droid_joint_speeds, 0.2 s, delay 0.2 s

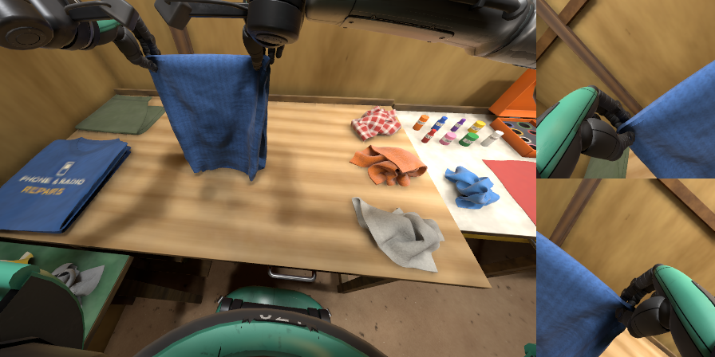R joints 108 22 -83 110 39 -83 78, 535 72 1132, 46 9 -88, 87 17 47, 2, tips 17 43 122, 20 61 126, 5 58 126, -13 52 122, -27 53 109. L joints 132 83 -107 129 51 -62 60, 528 293 1128, 46 4 -89, -88 -6 -46, 2, tips 15 -41 123, 22 -57 126, 4 -59 126, -12 -50 122, -28 -52 109. Torso joints 238. Base. Head 6 46. Camera 136 8 1281, 59 7 -80, 10 -99 -1

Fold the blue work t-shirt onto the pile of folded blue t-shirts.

[0.17, 0.02, 0.05, 0.00, -0.11, 0.03, 0.00, 1.00, 0.000, 0.000, 0.000, 0.000, 0.000, 0.000, 0.000, 0.000, 0.000, 0.000, 0.000, 0.000, 0.000, 0.000, 0.000, 0.12, -0.05, 0.12, -0.04, -0.08, -0.01, 0.07, 1.00, 0.000, 0.000, 0.000, 0.000, 0.000, 0.000, 0.000, 0.000, 0.000, 0.000, 0.000, 0.000, 0.000, 0.000, 0.000, 0.002, 0.000, 0.000, 0.00, 0.00, 0.00]
